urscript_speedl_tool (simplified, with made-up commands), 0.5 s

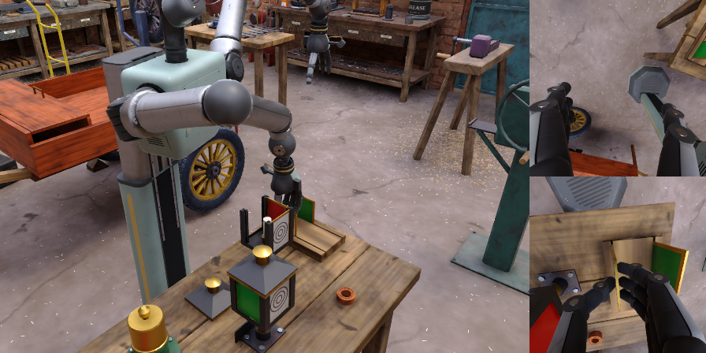R 61 759 1122, 7 99 7, 67 -10 74, 1, tips 0 -11 146, 23 7 147, 0 8 147, -23 7 147. L 184 474 1581, 0 100 0, -43 0 -90, 126, tips 0 76 145, 23 -74 147, 0 -74 147, -23 -74 147. Base. Camera 870, 0 50 87, 100 1 0

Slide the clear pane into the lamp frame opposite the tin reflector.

right: speedl(in_tool([0.000, 0.010, -0.094, -0.01, 0.01, -0.17]), a=5)
right: rq_move(254)
right: set_thumb([0.000, 0.036, -0.015])
right: set_index([0.000, -0.019, -0.005])
right: set_middle([0.000, -0.010, -0.007])
right: set_ring([0.000, -0.019, -0.005])
left: speedl(in_tool([0.000, 0.000, 0.000, 0.00, 0.00, 0.00]), a=5)
left: rq_move(0)
left: set_thumb([0.000, 0.000, 0.000])
left: set_index([0.000, 0.000, 0.000])
left: set_middle([0.000, 0.000, 0.000])
left: set_ring([0.000, 0.000, 0.000])
set_base([0.000, 0.000, 0.000])
